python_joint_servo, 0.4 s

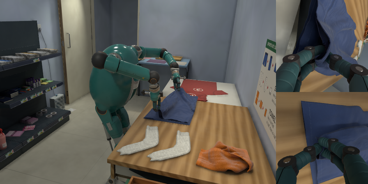R joints 56 107 -54 112 122 -61 -76, 386 -377 936, 6 38 -93, -1 93 38, 0, tips 0 -8 145, 12 2 147, -12 5 147. L joints 73 71 -69 120 -97 30 -5, 467 68 921, 28 -71 -65, 24 -60 76, 0, tips 0 10 145, 12 -3 147, -12 -2 146. Torso joints 458. Base. Camera 616 -1621 1476, -26 91 -33, 96 28 3
right.servo_j([0.973, 1.862, -0.944, 1.950, 2.135, -1.073, -1.325])
right.gripper.move(0.000)
right.move_thumb(0.000, -0.008, 0.145)
right.move_index(0.012, 0.002, 0.147)
right.move_middle(-0.012, 0.005, 0.147)
left.servo_j([1.280, 1.243, -1.211, 2.087, -1.684, 0.516, -0.094])
left.gripper.move(0.000)
left.move_thumb(0.000, 0.010, 0.145)
left.move_index(0.012, -0.003, 0.147)
left.move_middle(-0.012, -0.002, 0.146)
torso.move(0.458)
base.move(0.000, 0.000, 0.000)

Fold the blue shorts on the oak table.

right.servo_j([0.861, 1.909, -1.021, 1.977, 2.282, -0.962, -1.508])
right.move_thumb(0.000, 0.017, 0.131)
right.move_index(0.012, -0.020, 0.135)
right.move_middle(-0.012, -0.015, 0.136)
left.servo_j([1.202, 1.251, -1.215, 2.162, -1.931, 0.491, 0.112])
left.move_thumb(0.000, -0.013, 0.132)
left.move_index(0.012, 0.017, 0.136)
left.move_middle(-0.012, 0.016, 0.136)
torso.move(0.457)
